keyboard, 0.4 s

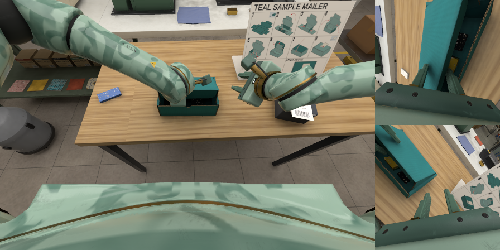R 172 350 350, -22 64 74, 43 -62 66, 34. L -28 410 366, 0 79 61, 0 61 -79, 44. Base. Head 0 62. Camera 1378, 0 88 47, 100 0 0

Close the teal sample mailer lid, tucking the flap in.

R> d9 r16 w7 k3 q8 l22 L> f3 s2 i1 x1
